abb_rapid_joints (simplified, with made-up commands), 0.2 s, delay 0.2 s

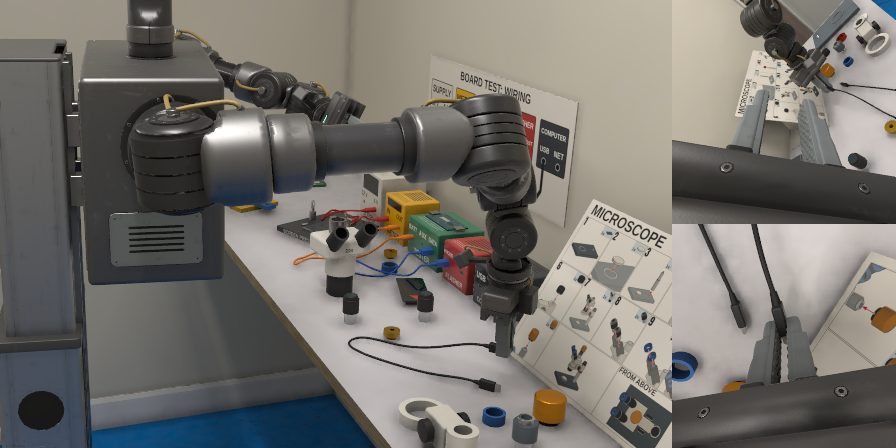R joints 95 4 -122 76 -53 9 28, 593 -54 61, 8 10 -99, 66 74 13, 8. L joints 83 88 -97 128 -4 28 10, 435 269 322, 35 -92 -15, -43 -1 -90, 29. Torso joints 705. Base. Camera 4 -1352 716, 22 93 -31, 98 -22 3
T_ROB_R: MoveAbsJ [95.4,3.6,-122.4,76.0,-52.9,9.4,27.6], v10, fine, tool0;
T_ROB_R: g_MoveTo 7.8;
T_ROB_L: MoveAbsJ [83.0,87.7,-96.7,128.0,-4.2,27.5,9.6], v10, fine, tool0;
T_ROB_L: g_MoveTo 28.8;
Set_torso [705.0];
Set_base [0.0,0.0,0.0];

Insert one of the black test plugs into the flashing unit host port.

T_ROB_R: MoveAbsJ [100.7,8.1,-118.7,85.4,-49.4,8.2,24.3], v200, fine, tool0;
T_ROB_R: g_MoveTo 0.0;
T_ROB_L: MoveAbsJ [89.1,81.0,-89.7,126.0,-21.0,27.0,50.3], v150, fine, tool0;
